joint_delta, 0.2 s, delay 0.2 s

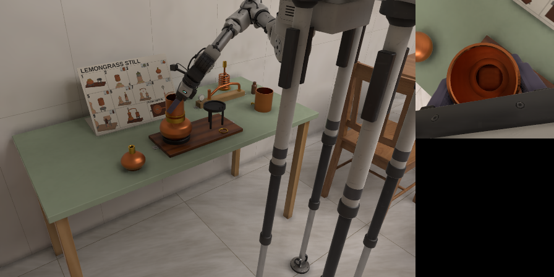R joints 28 100 -112 138 43 -57 -98, 583 276 886, 41 41 -82, 71 -70 0, 73. Torso joints 677. Base. Camera -475 978 1493, 65 -55 -52, -64 -77 1

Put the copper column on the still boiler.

R496487485495480499504490 B500500500
